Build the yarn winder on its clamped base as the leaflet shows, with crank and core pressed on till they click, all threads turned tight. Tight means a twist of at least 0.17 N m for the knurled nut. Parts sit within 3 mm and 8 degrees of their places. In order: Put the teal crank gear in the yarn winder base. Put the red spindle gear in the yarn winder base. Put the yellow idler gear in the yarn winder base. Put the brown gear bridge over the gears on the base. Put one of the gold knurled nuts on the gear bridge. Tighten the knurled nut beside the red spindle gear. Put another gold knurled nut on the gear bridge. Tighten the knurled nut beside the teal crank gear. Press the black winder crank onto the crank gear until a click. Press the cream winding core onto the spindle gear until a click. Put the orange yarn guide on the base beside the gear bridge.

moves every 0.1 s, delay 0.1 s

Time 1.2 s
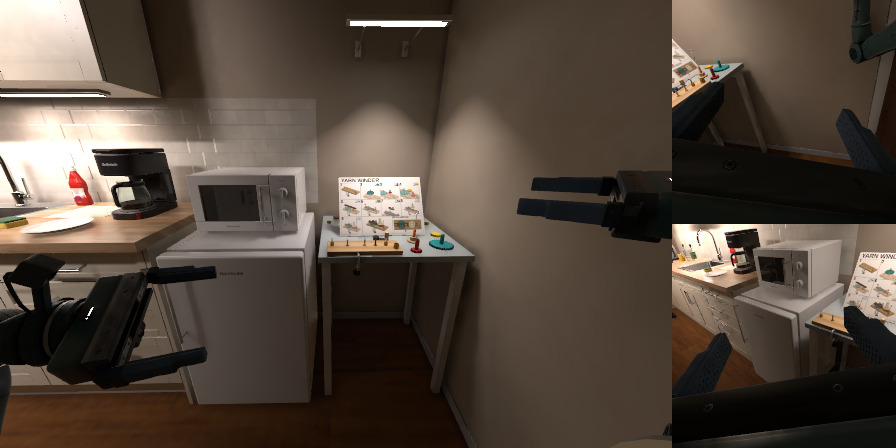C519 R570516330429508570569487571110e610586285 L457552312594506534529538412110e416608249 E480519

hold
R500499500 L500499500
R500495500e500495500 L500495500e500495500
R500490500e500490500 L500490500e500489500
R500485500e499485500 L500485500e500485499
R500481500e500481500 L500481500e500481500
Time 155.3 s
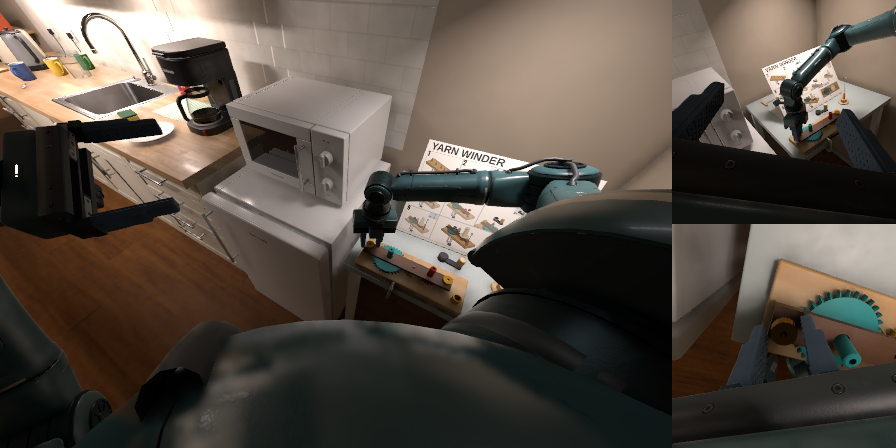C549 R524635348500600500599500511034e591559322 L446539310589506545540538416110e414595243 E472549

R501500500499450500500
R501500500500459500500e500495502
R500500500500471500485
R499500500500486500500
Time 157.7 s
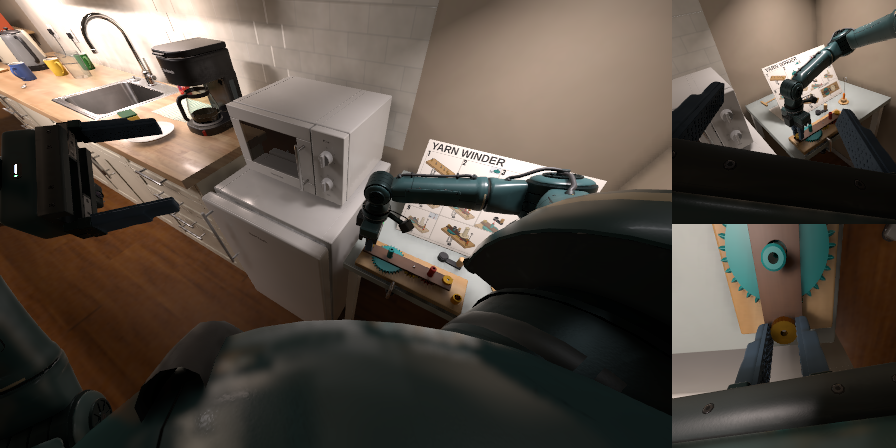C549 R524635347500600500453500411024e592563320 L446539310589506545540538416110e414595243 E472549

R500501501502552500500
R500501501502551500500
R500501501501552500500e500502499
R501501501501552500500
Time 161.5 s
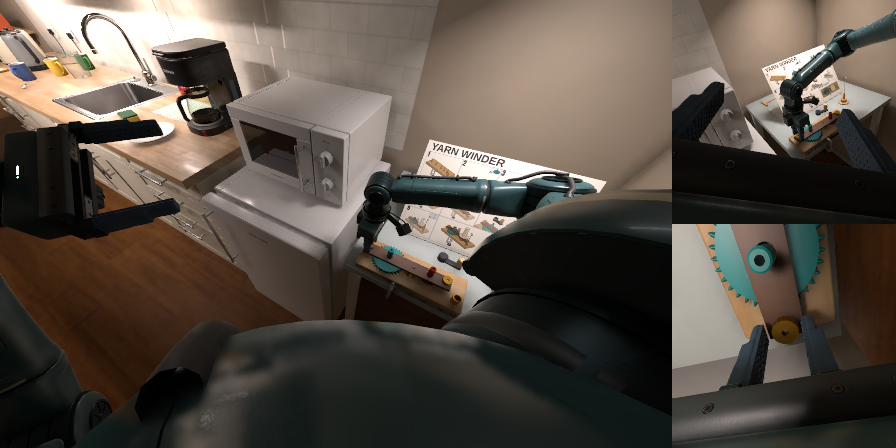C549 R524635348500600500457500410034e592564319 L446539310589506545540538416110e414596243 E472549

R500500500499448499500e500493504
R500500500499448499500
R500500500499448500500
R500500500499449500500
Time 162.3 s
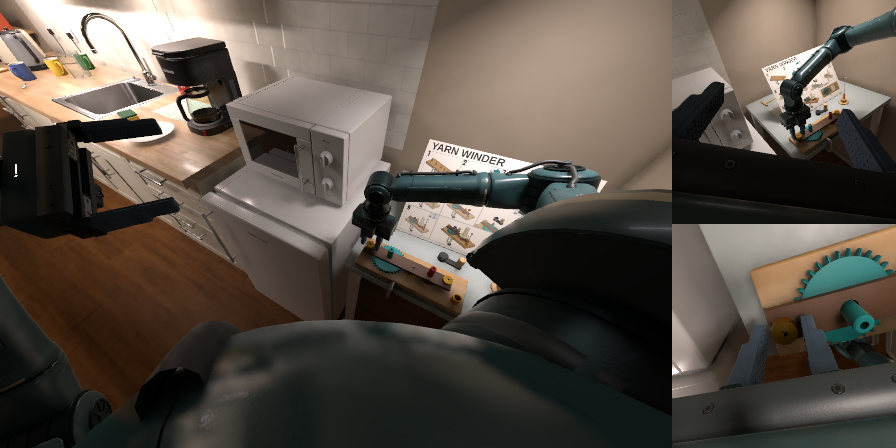C549 R524635348500600500589500455034e592560321 L446539310589506545540538416110e414595243 E472549

R500500500499448499500
R500500500499449499500
R500500500499449500500e499493503
R500500500499450500500
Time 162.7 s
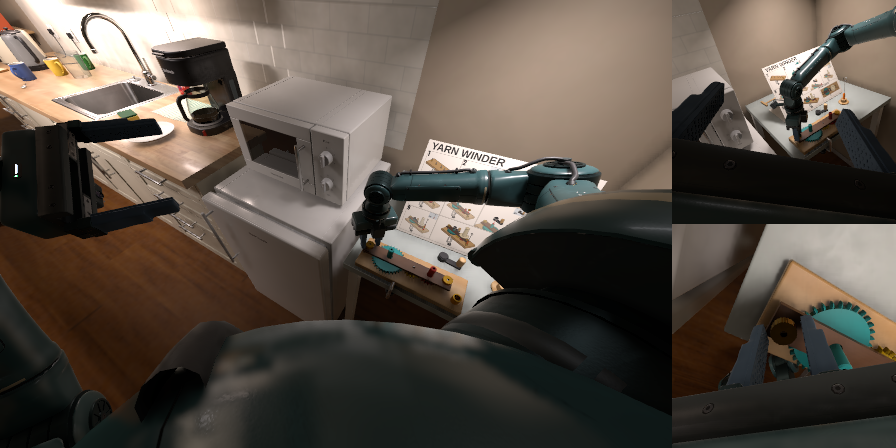C549 R524635348500600500595500530034e591559322 L446539310589506545540538416110e414595243 E472549

R501499500500459500500
R500500500500471500485
R500500501500486500500
R500500500500499500500
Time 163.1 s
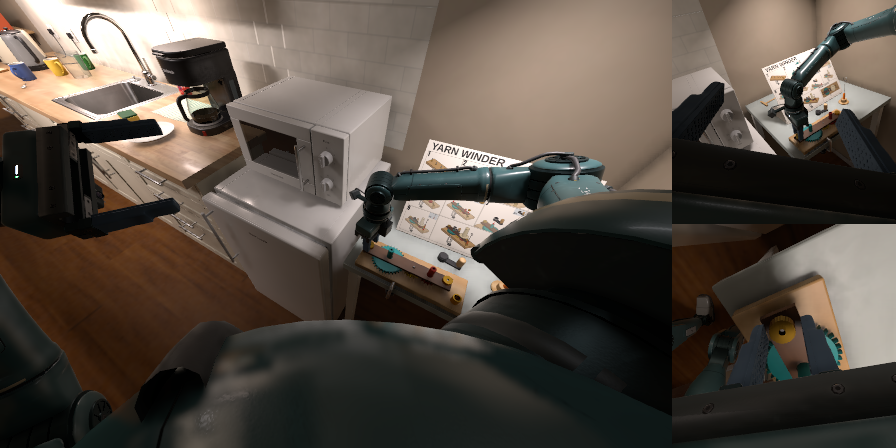C549 R524635348500600500561500579030e591557322 L446539310589506545540538416110e414596243 E472549

R501500501500511500500
R501500501500521500500
R501500501501534500493
R501500501501546500504
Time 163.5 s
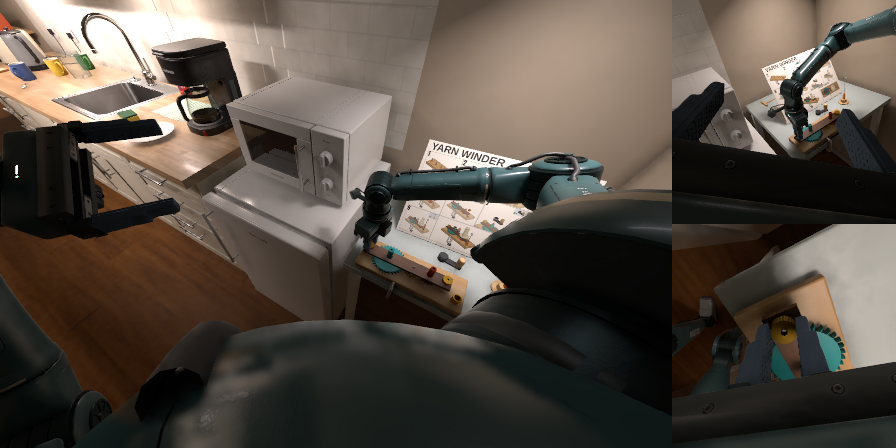C549 R524635347500600499570501571024e591557322 L446539310589506545540538416110e414596243 E472549

R501500501501552500500
R501500501501552500500
R501500501501552500500
R501500501501552500500e500501500
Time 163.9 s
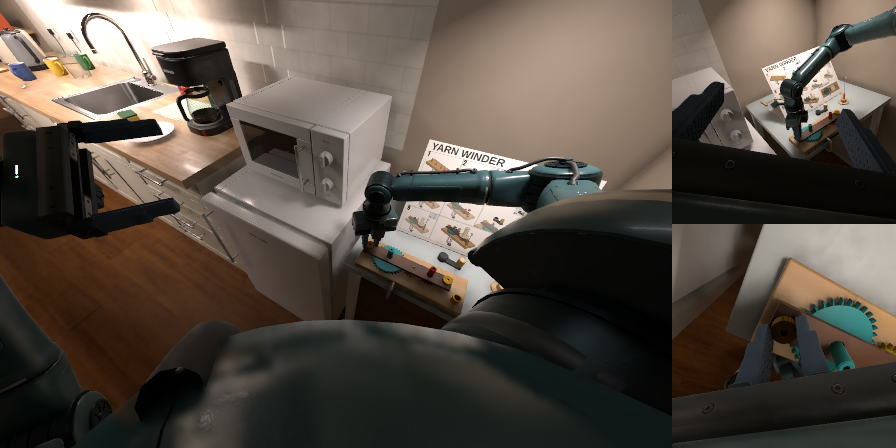C549 R524635347499600500600501508024e592559321 L446539310589506545540538416110e414596243 E472549

R501500501501552500500
R500500501501552500500
R500500501501552500500
R500500501501552500500
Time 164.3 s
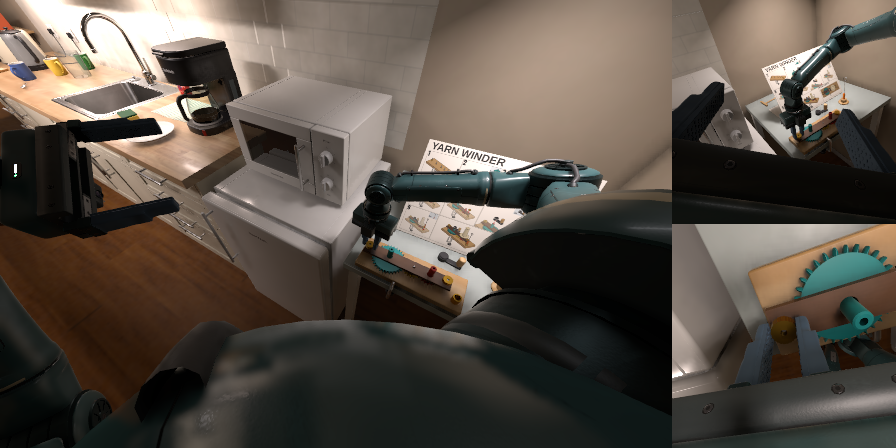C549 R524634347500600500577500436024e592560321 L446539310589506545540538416110e414595243 E472549

R500501501501552500500
R500501501501551500500
R499501501501551500504
R499501501502552500500e500502499
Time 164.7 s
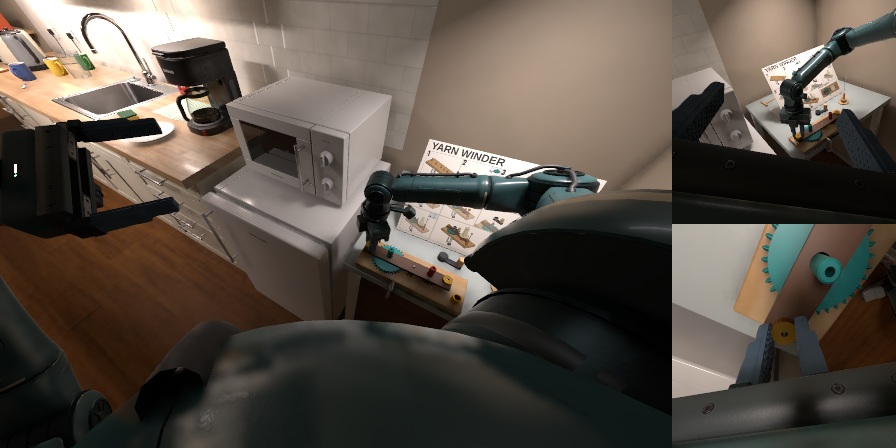C549 R524635348500600499510499400023e592562320 L446539310589506545540538416110e413595244 E472549

R499501501502552501500
R499501502502552501500
R499501502502552500500
R499501502502552500500
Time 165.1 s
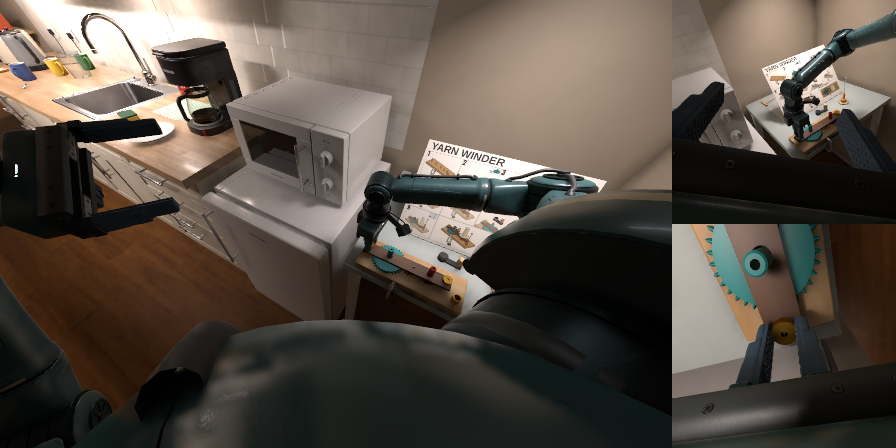C549 R524635347500600499437500422023e592564319 L446539310589506545540538416110e414595244 E472549

R499501502502551500500
R500501502502551500500
R500501503502552501500e500503498
R500501503502552500500
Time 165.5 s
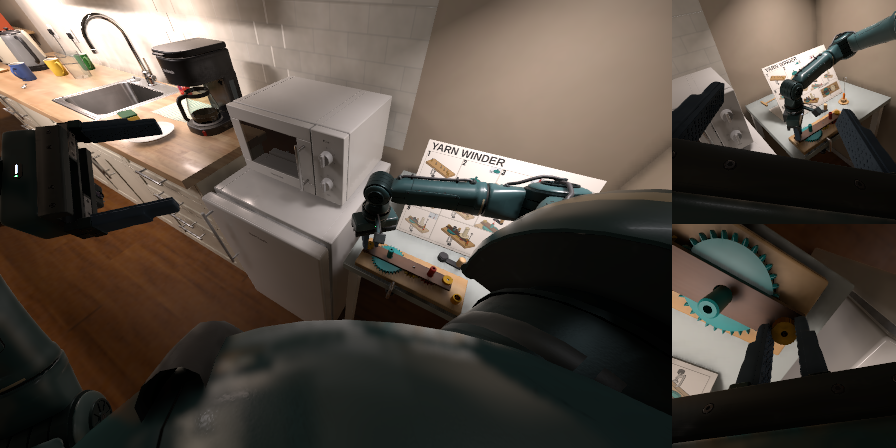C549 R524635347500600499401500487023e592566318 L446539310589506545540538416110e414595244 E472549

R500501503502552500500
R501501502502552500500
R501501502502552500500
R501501502501552500500
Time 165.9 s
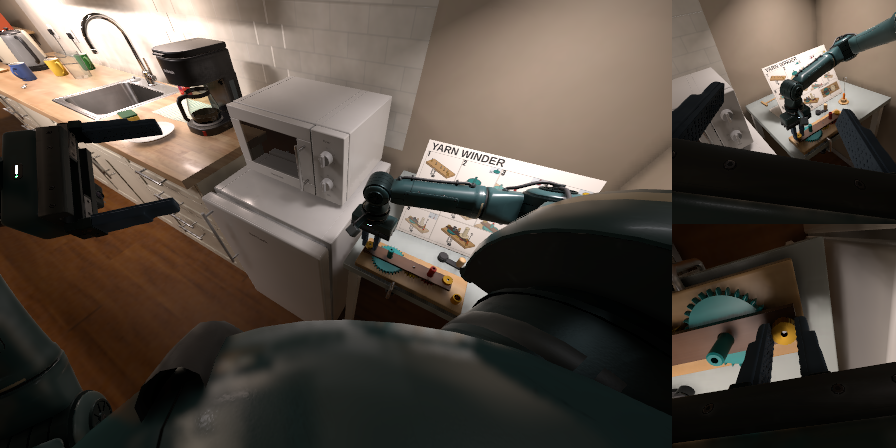C549 R524635347500600499420500560023e592569317 L446539310589506545540538416110e414595243 E472549

R501501502501552500500e500504498
R501501502502550500500
R502501501502541500500
R502501501501530500500
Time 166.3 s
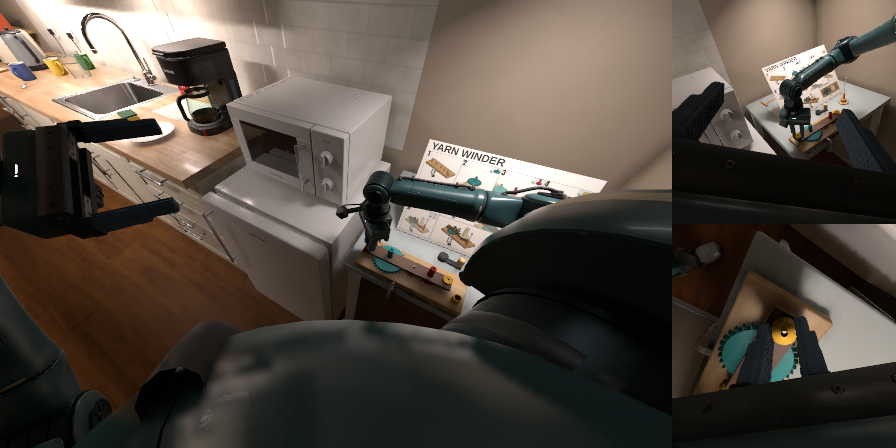C549 R524635348500600499484501599023e591571316 L446539310589506545540538416110e414595243 E472549

R502501501501516499500
hold
hold
R500500500500500500500
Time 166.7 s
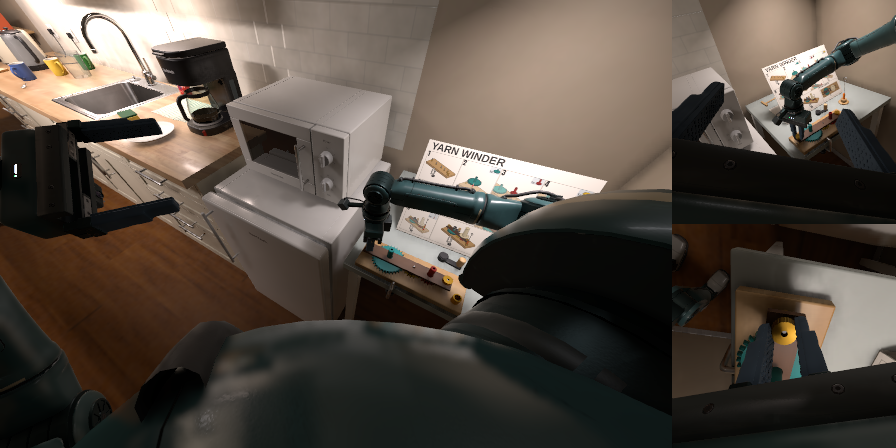C549 R524635348500600500513500599023e591572315 L446539310589506545540538416110e414595243 E472549

hold
hold
hold
R501500500500489500511
R502501500500476500500
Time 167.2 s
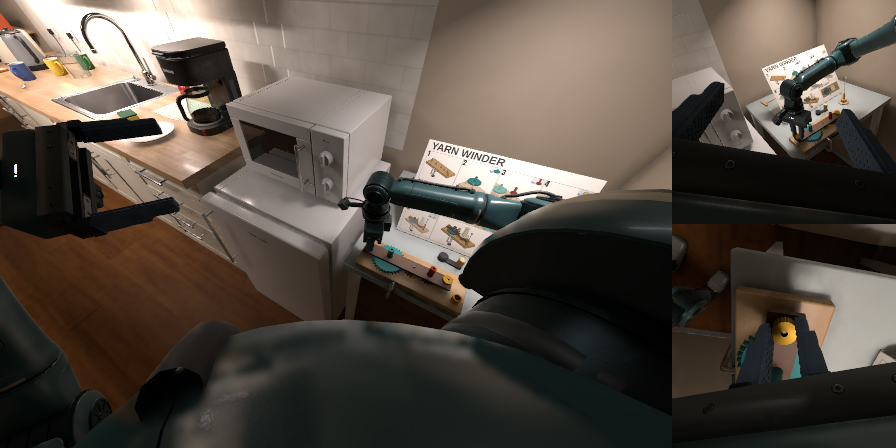C549 R524635348500600500511500599023e591572315 L446539310589506545540538416110e414595243 E472549

R502501500500463499500
R500500500499454499500
R500500500499450500500
R500500501499448500500
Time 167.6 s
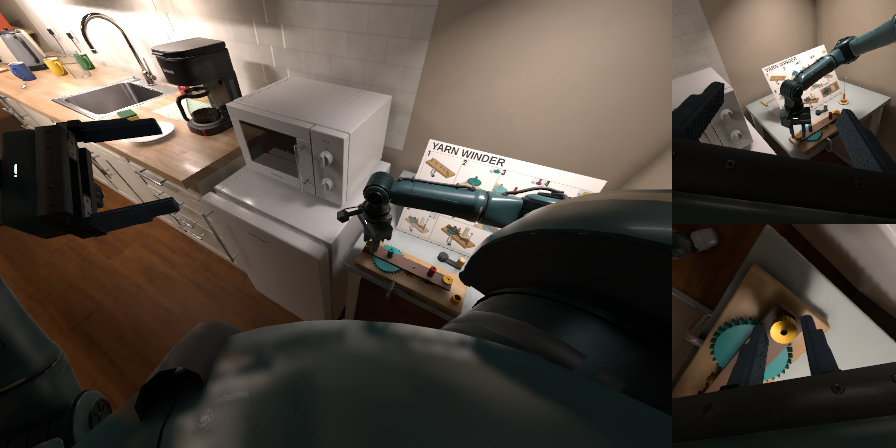C549 R524635348500600500454500589034e591571316 L446539310589506545540538416110e414595243 E472549

R500500500499448500500
R500500500499449500500
R500500500499449500500e500492504
R500500500499448499500
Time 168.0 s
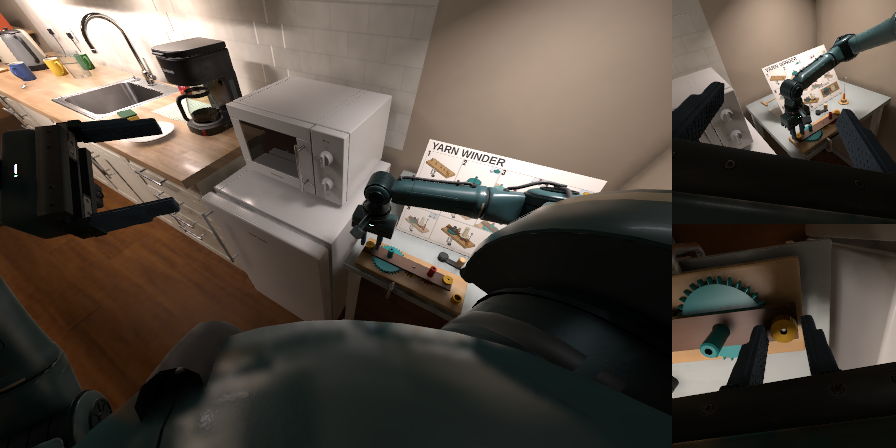C549 R524635348500600500405500532034e592568317 L446539310589506545540538416110e414595243 E472549

R500499500499448499500
R500500500499448500500
R500500500499449500500
R500500500499449500500
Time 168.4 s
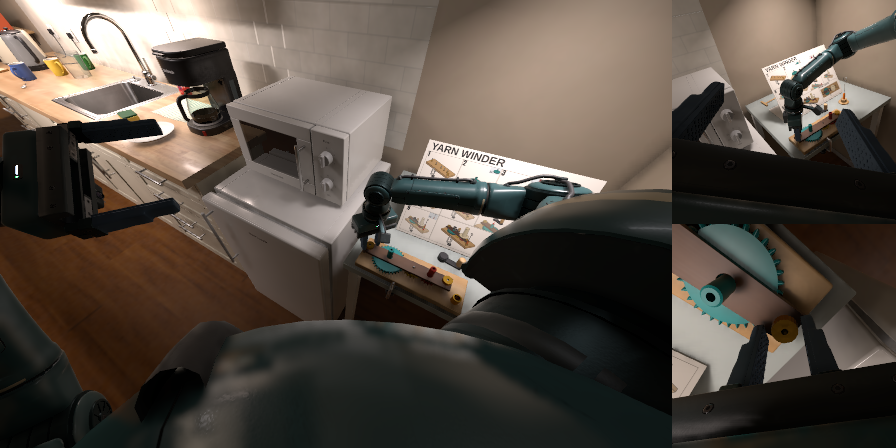C549 R524635348500600500410500456034e592566318 L446539310589506545540538416110e414596243 E472549

R500500500499448500500
R500500500499448500500
R500500500500448500500
R500500500500448500500e500493504
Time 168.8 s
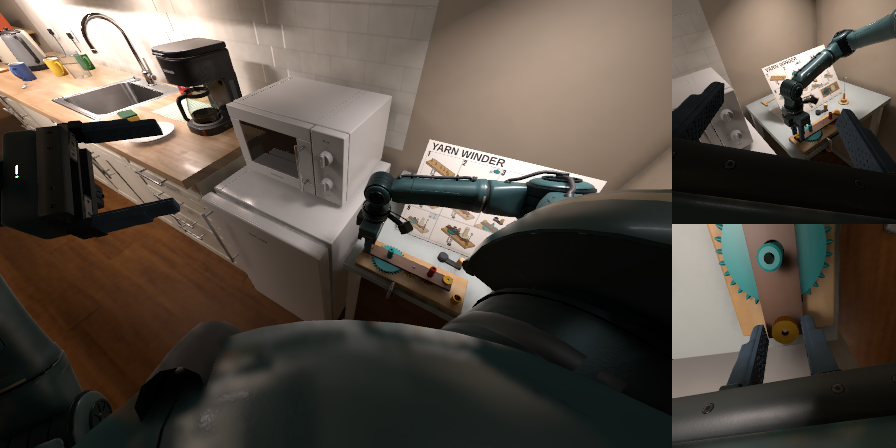C549 R524635348500600500466500406034e592564319 L446539310589506545540538416110e414596243 E472549

R500500500499449499500
R500499501499449499500
R500500500499448500500
R500500500499448500500
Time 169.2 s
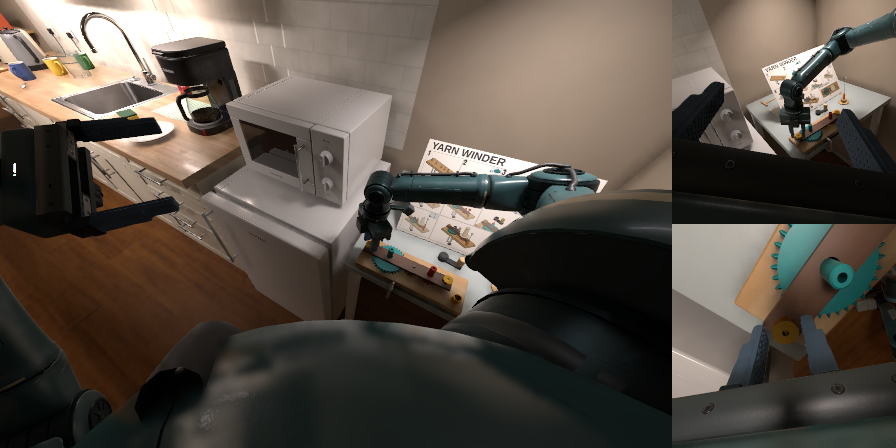C549 R524635348500600500541500409034e592561320 L446539310589506545540538416110e414595244 E472549

R500500500499448500500
R500500500500448500500
R500500500500449499500
R500500500499449499500
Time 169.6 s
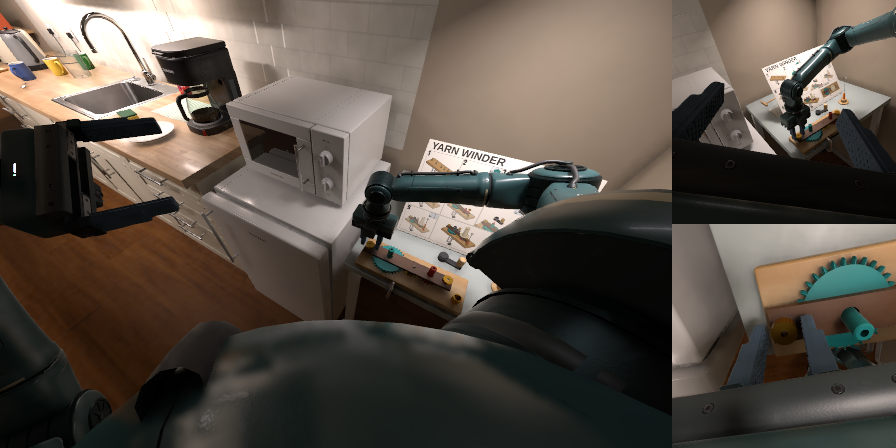C549 R524635348500600500593500464034e592560321 L446539310589506545540538416110e414595244 E472549

R500500500499448500500e499493503
R500500501499448500500
R500500500499449500500
R500500499499450500500
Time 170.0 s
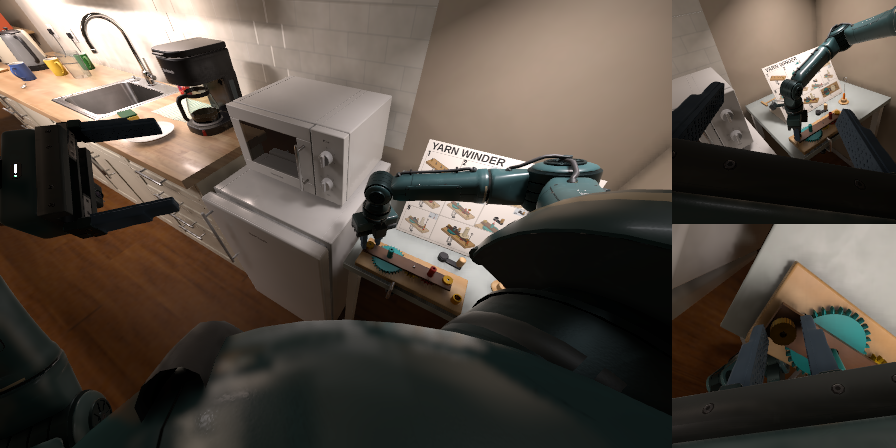C549 R524635348500600500592500539034e591558322 L446539310589506545540538416110e414595243 E472549

R500500500500459500500
R500500500500471500485
R500500500500486500500
R500500500500499500500
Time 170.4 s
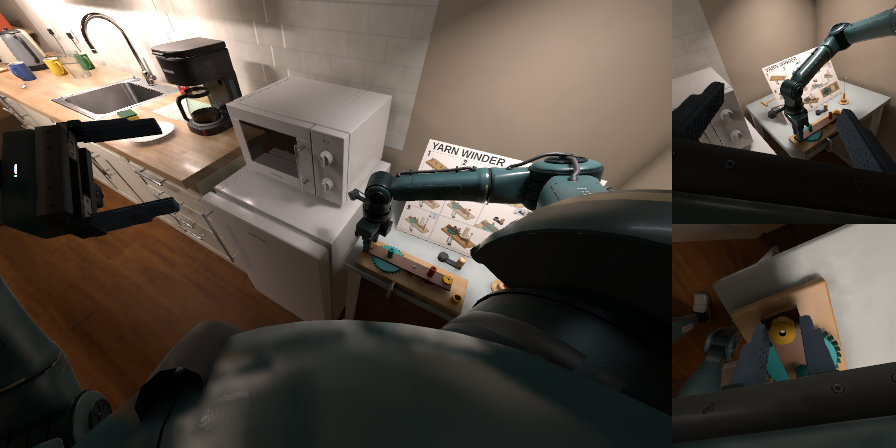C549 R524635348500600500559500581027e591557322 L446539310589506545540538416110e414595243 E472549

R501500501500511500500
R501500501500521500500
R501500501501534500493
R501500501501546500504
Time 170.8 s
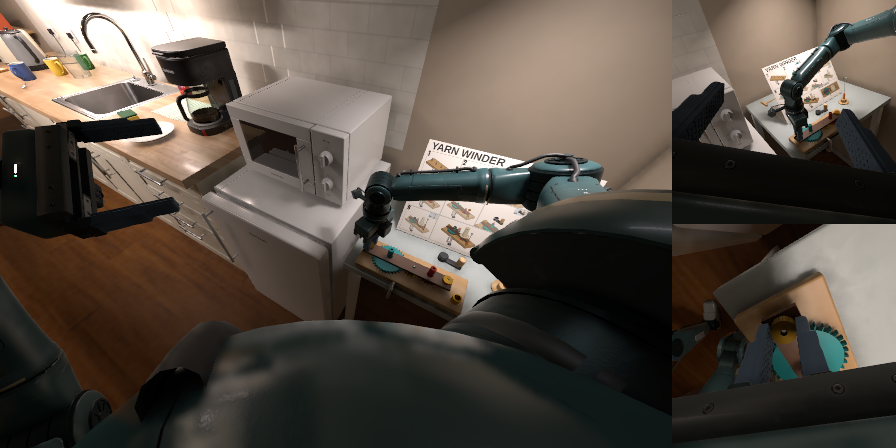C549 R524635347499600499575501567024e591557322 L446539310589506545540538416110e414595243 E472549

R501500501501551500500
R501500501501552500504
R501500501501552500500e499501500
R501500501501553500500
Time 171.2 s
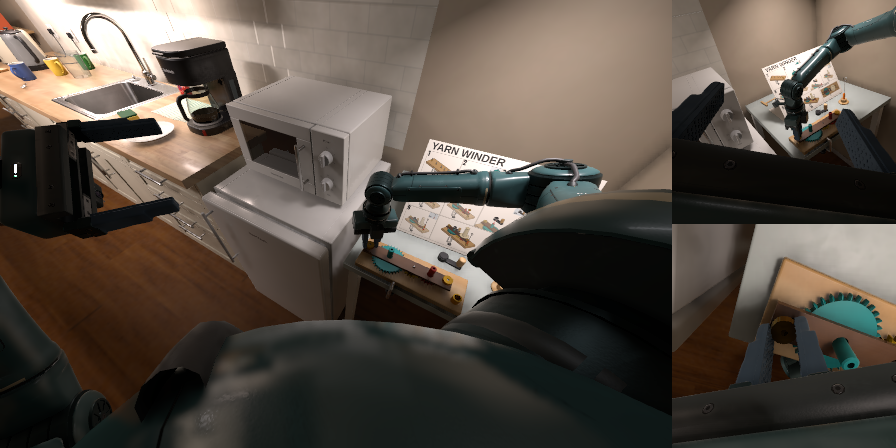C549 R524635347499600500600501498023e592559321 L446539310589506545540538416110e414595243 E472549

R501500501501553500500
R501500501501552500500
R501500501501552500500
R501500501501552500500
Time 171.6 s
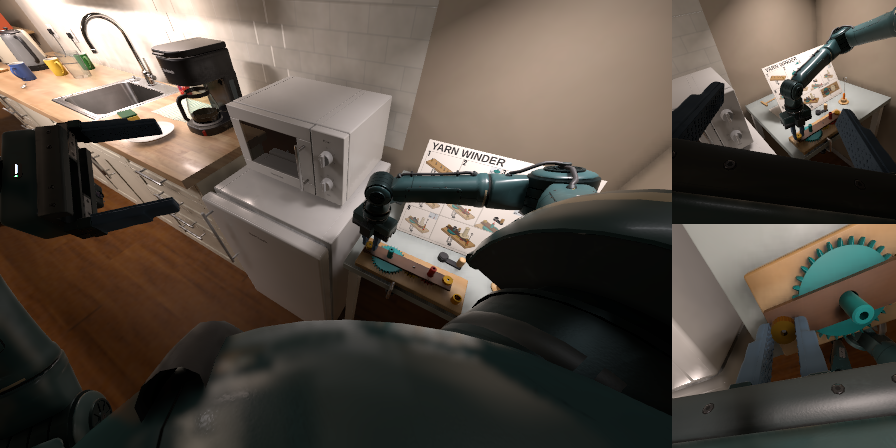C549 R524635347499600499570500429023e592560321 L446539310589506545540538416110e414595243 E472549

R501500501502552500500
R501500501502552499500
R501500501501552500500e499502500
R500500501501552500500
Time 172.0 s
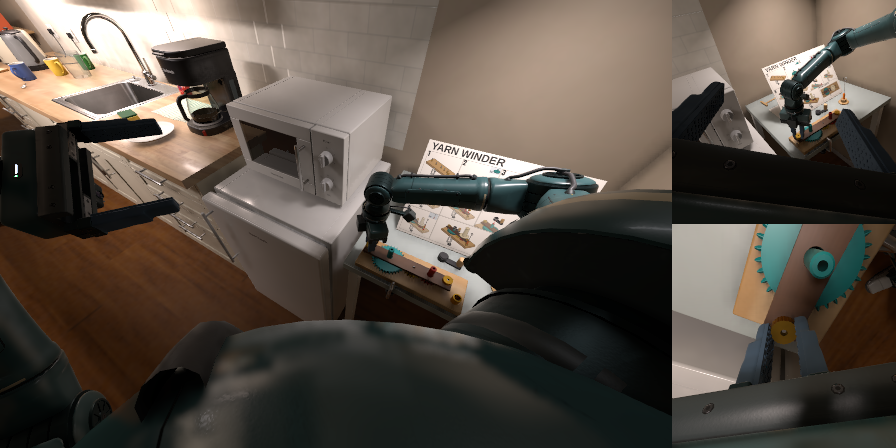C549 R524635347500600500501500400023e592563320 L446539310589506545540538416110e414595243 E472549

R501500501501553500500
R501500501501553500500
R501500501502552500500
R500500501502551500500
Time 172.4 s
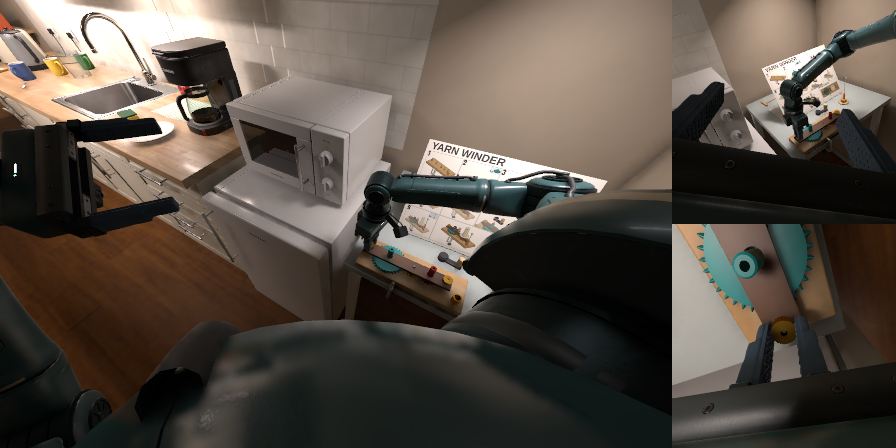C549 R524635347500600499430499429023e592564319 L446539310589506545540538416110e414595243 E472549

R500500501501552500500
R501500501501552500500e499503499
R501500501501552500500
R501501501501551500500
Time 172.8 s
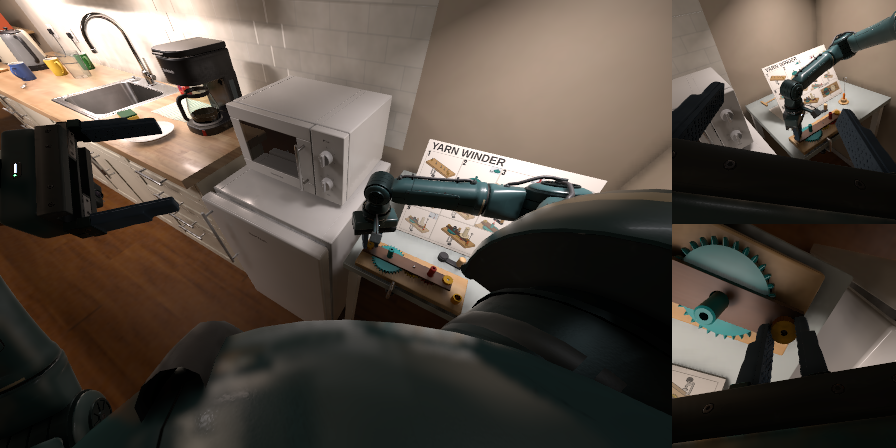C549 R524635347500600499400500498023e592566318 L446539310589506545540538416110e414595244 E472549

R500501501501552500500
R500501501502552500500
R500501501502551499500
R501501501501551500500e499504498
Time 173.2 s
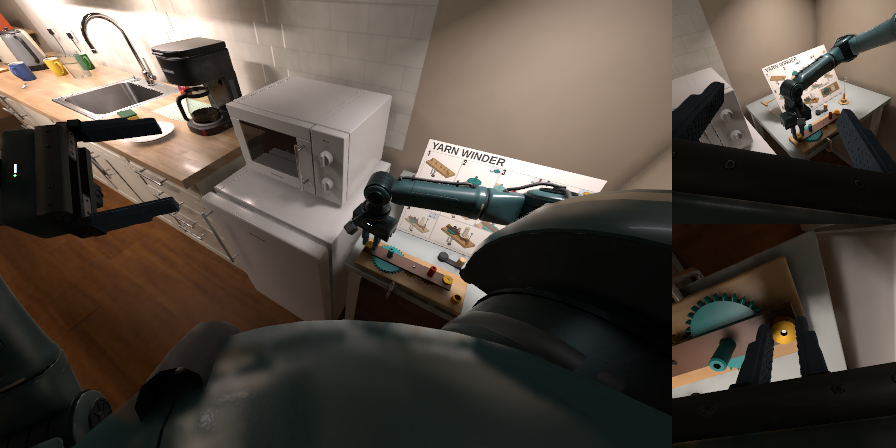C549 R524635348500600500427500568023e592569317 L446539310589506545540538416110e414595244 E472549

R501501501501552500500
R500501501501550500500
R500501501501541500500
R500501501501529500500
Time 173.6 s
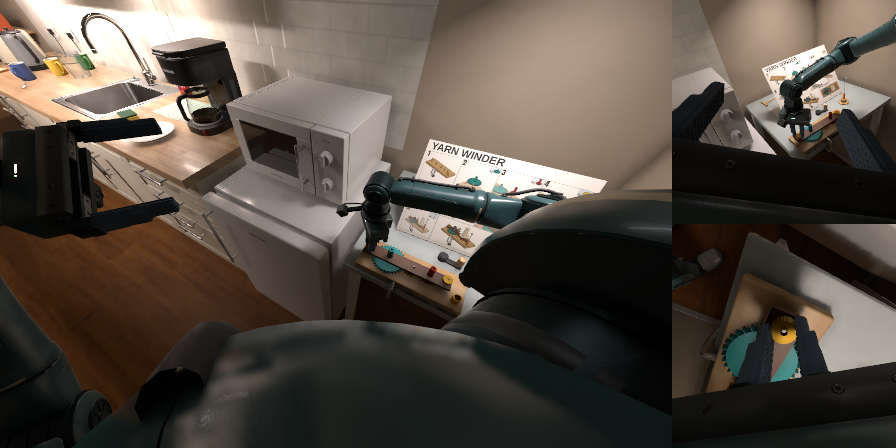C549 R524635348500600499492501600023e591571316 L446539310589506545540538416110e414595243 E472549

R500501501501516500500
hold
hold
R500501501501489500511
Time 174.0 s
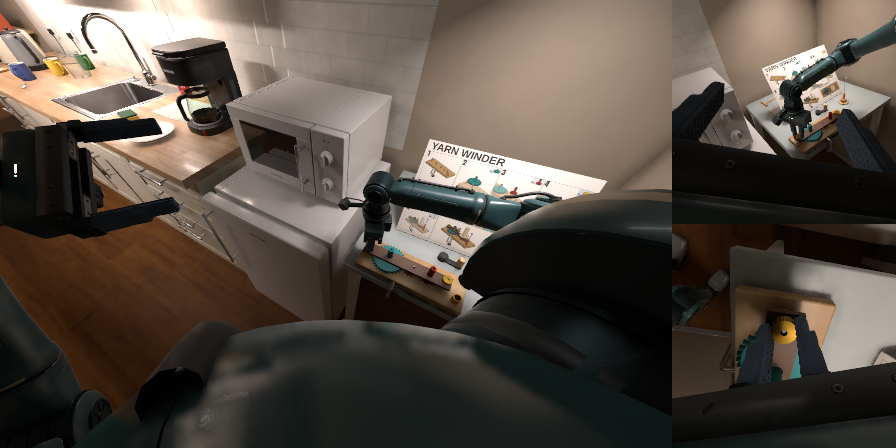C549 R524635348500600499513501599023e591573315 L446539310589506545540538416110e414595244 E472549

R500501501501477500500
R500501500500463500500
R500500499499453500500
R500499500500449500500e502490505
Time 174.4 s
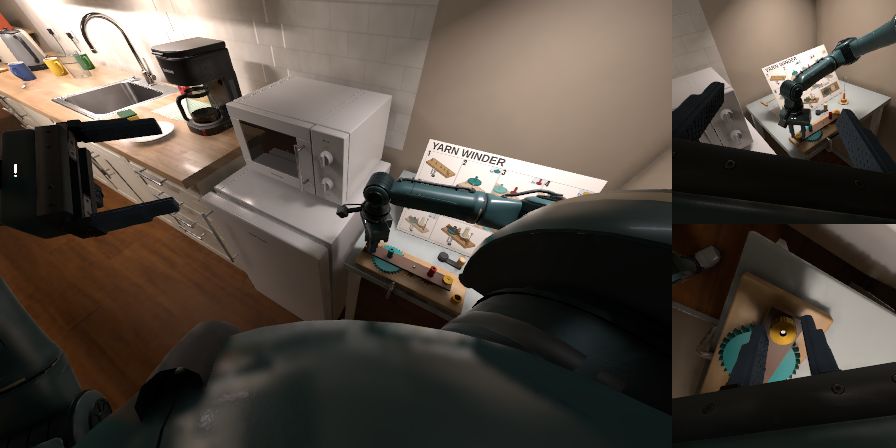C549 R524635348500600500473500596034e591572315 L446539310589506545540538416110e414595243 E472549

R500500500500449500500
R500500500499449500500
R500500500499449499500
R500500500499449499500
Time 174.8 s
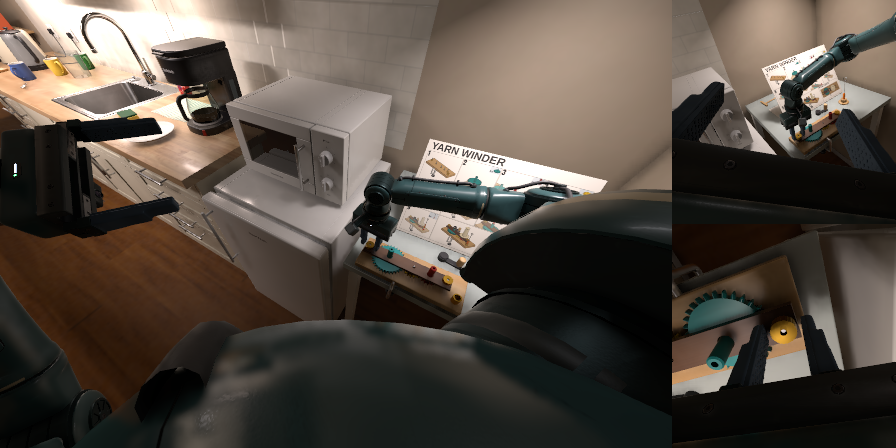C549 R524635348500600500414500551034e592568317 L446539310589506545540538416110e414595243 E472549

R500499500499448500500
R500500500499448500500
R500500500499449500500
R500500500499449500500
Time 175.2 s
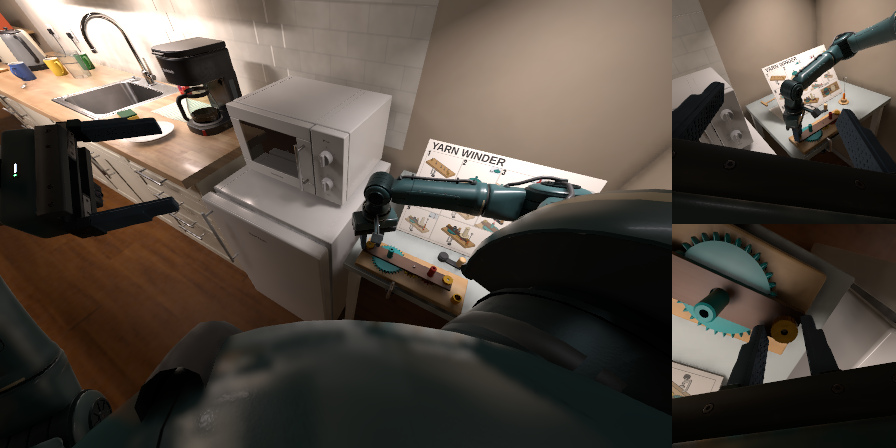C549 R524635348500600500403500476034e592566318 L446539310589506545540538416110e414595244 E472549

R500500500499449499500e500492504
R500500500499449499500
R500500501499449500500
R500500500499449500500
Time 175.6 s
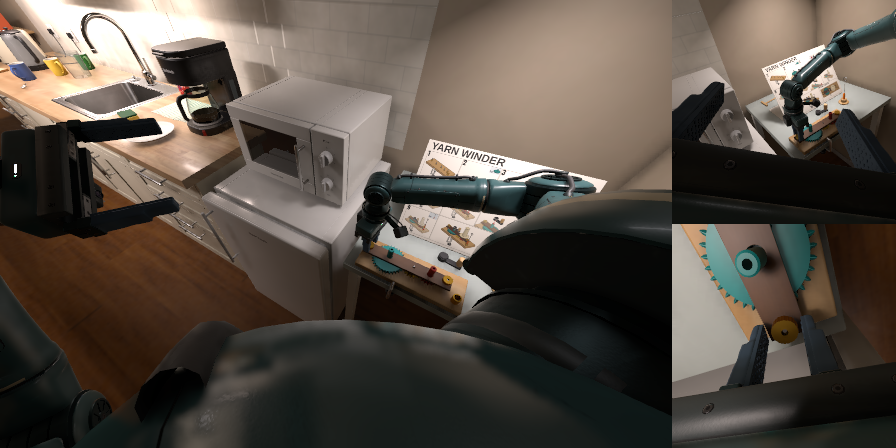C549 R524635348500600500446500416034e592564319 L446539310589506545540538416110e414595243 E472549

R500500500500448500500
R500500500500449500500
R500500500499449499500
R500500500499449499500
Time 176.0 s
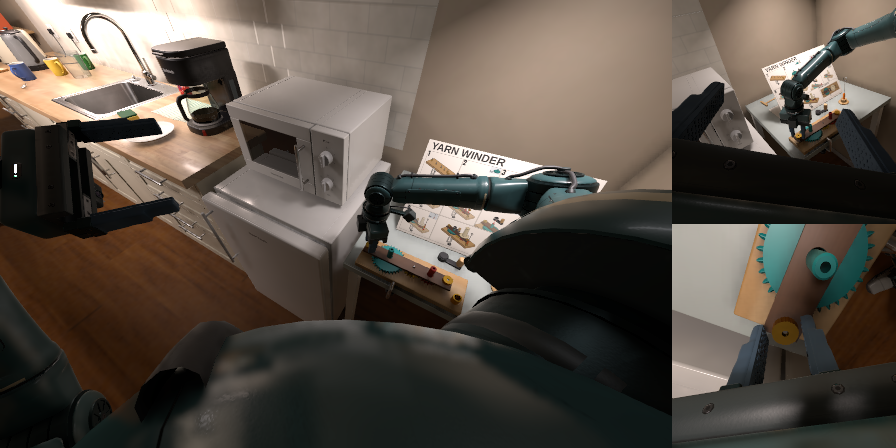C549 R524635348500600500520500402034e592562320 L446539310589506545540538416110e414595243 E472549

R500500500499449500500
R500500500499449500500
R500499500499449500500
R500500500499449500500e499494503
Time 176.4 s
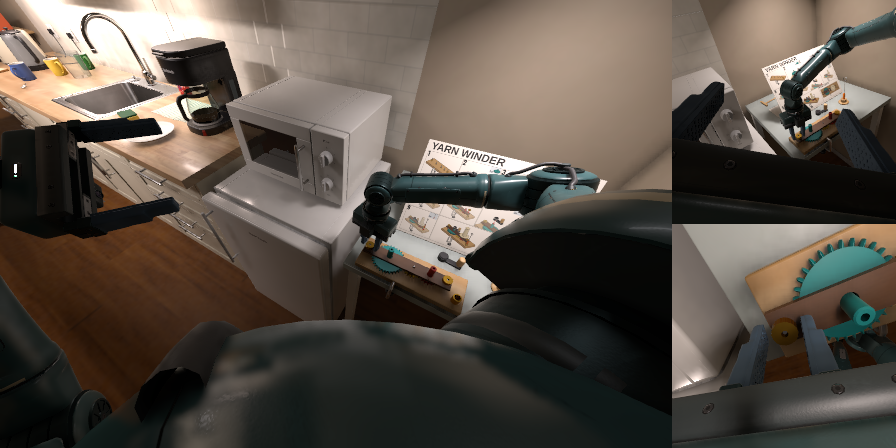C549 R524635348500600500583500444034e592561321 L446539310589506545540538416110e414595243 E472549

R500500500500449500500
R500500501500448500500
R501500500499448499500
R501500500499449499500
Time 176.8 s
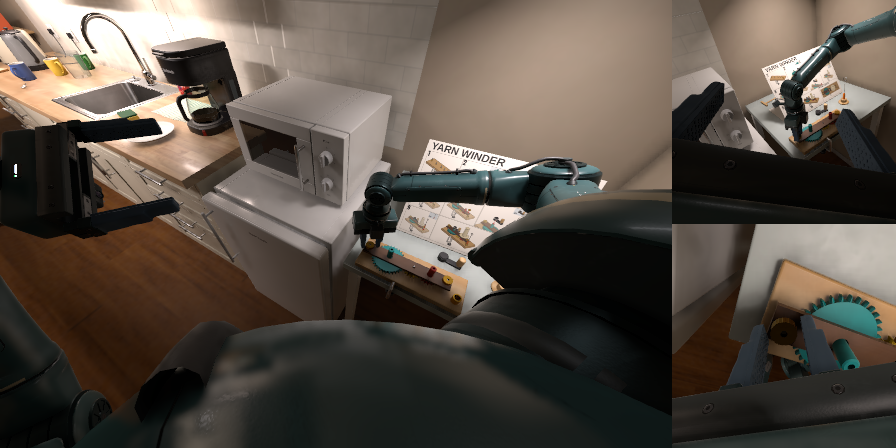C549 R524635348500600500599500517034e592559322 L446539310589506545540538416110e414595243 E472549

R500500500499451500500
R500500500500460500500
R500500500500471500485
hold
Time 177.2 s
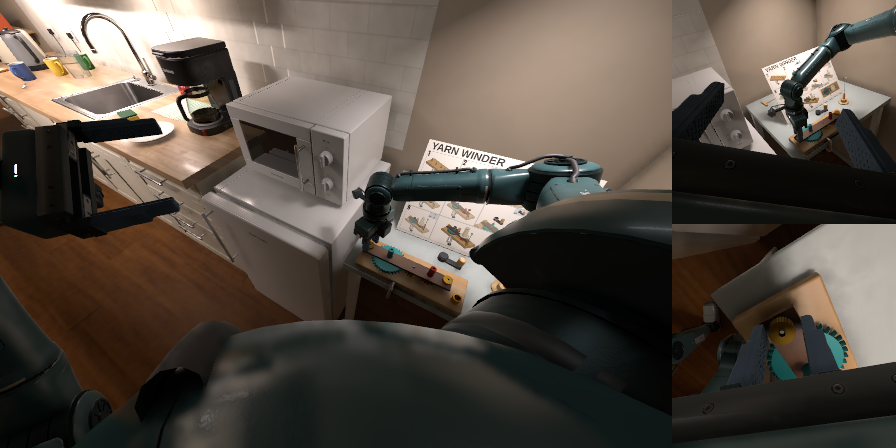C549 R524635348500600500568500573033e591558322 L446539310589506545540538416110e414595243 E472549

R500500500500499500500
R501500501500511500500
R501500501500521500500
R501500502501534500494e499499501
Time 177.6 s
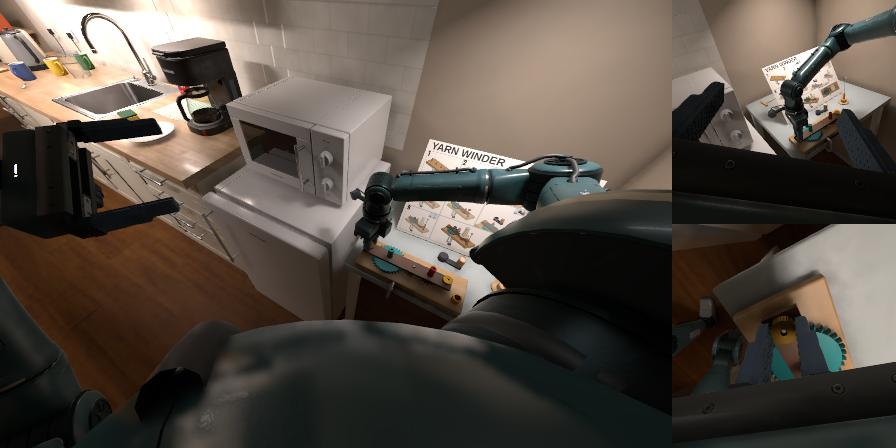C549 R524635347500600500570501572023e591558322 L446539310589506545540538416110e414595243 E472549

R501500502501546500500
R501500502501551500500
R501500502502552500500
R501500502502552500500
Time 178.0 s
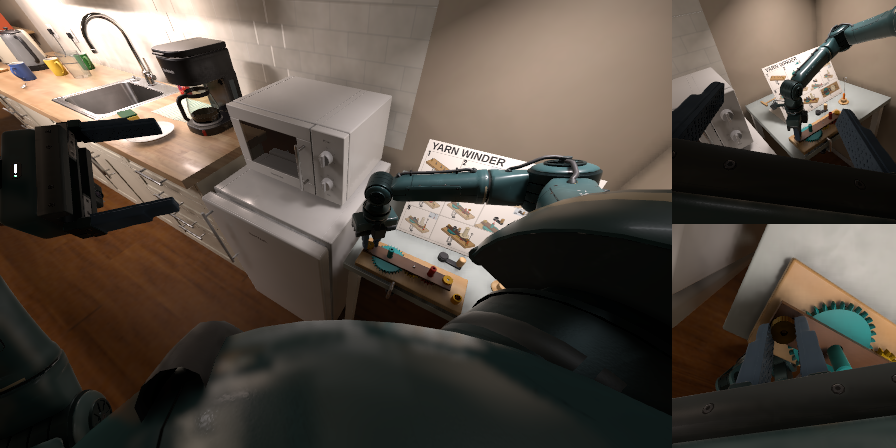C549 R524635347499600499599501514023e591558322 L446539310589506545540538416110e414595243 E472549

R501500501501553500500
R501500501501553500500
R501500501501552500500
R501500501501552500500
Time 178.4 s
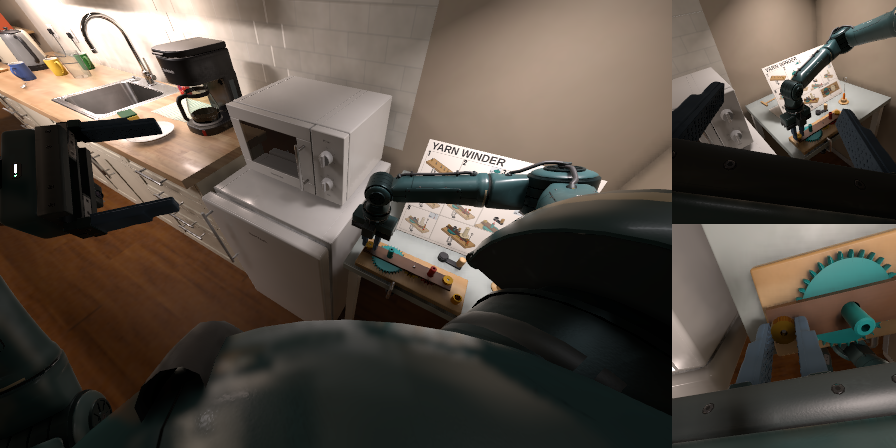C549 R524635347500600500581500441023e592560321 L446539310589506545540538416110e414595243 E472549

R501500501501552500500e500502499
R501500501501552500500
R501500501501551500500
R501500501501539500500
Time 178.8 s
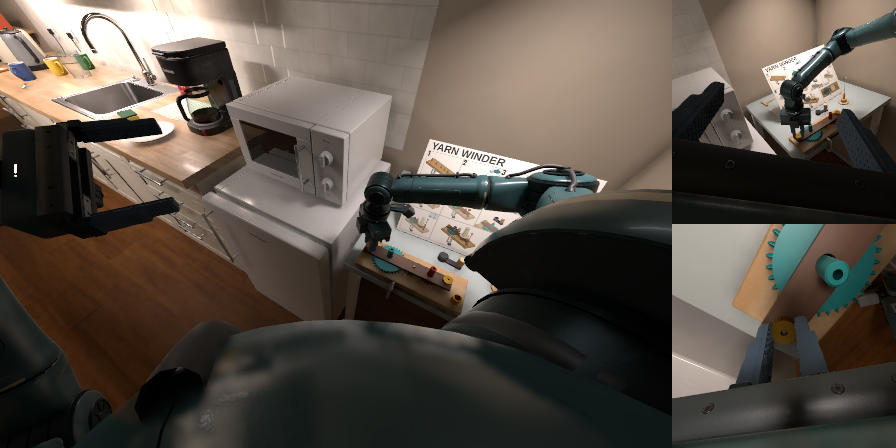C549 R524635347500600499518499402023e592562320 L446539310589506545540538416110e414595243 E472549

R501500501501525499500
R501500501501519499500
R501500501501518500500
R501500501501518500500
